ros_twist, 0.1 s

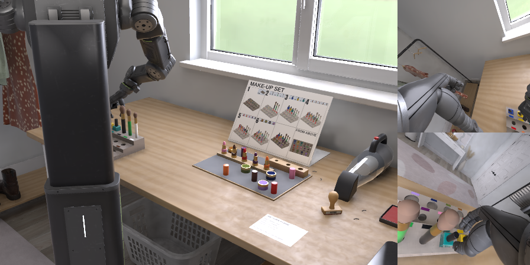R 530 -80 889, 1 1 -100, -16 99 0, 27, tips 13 19 105, 20 59 105, 5 60 105, -9 34 55, -18 33 49. L 547 32 1351, 0 0 -100, -100 0 0, 81, tips 13 10 103, 18 -89 104, 3 -90 105, -11 -90 102, -24 -88 86. Base. Camera -1330 -223 1511, 92 -12 -36, -13 -99 0

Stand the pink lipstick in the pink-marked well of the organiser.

right_twist: {linear: {x: -0.004, y: -0.161, z: 0.130}, angular: {x: 0.00, y: -0.01, z: -0.65}}
right_gripper: {position: 0.027}
right_thumb: {thumb_x: 0.000, thumb_y: 0.000, thumb_z: 0.000}
right_index: {index_x: 0.000, index_y: 0.000, index_z: 0.000}
right_middle: {middle_x: 0.000, middle_y: 0.000, middle_z: 0.000}
right_ring: {ring_x: 0.000, ring_y: 0.000, ring_z: 0.000}
right_little: {little_x: 0.000, little_y: 0.000, little_z: 0.000}
left_twist: {linear: {x: 0.000, y: 0.000, z: 0.000}, angular: {x: 0.00, y: 0.00, z: 0.00}}
left_gripper: {position: 0.081}
left_thumb: {thumb_x: 0.000, thumb_y: 0.000, thumb_z: 0.000}
left_index: {index_x: 0.000, index_y: 0.000, index_z: 0.000}
left_middle: {middle_x: 0.000, middle_y: 0.000, middle_z: 0.000}
left_ring: {ring_x: 0.000, ring_y: 0.000, ring_z: 0.000}
left_little: {little_x: 0.000, little_y: 0.000, little_z: 0.000}
cmd_vel: {linear: {x: 0.000, y: 0.000}, angular: {z: 0.00}}
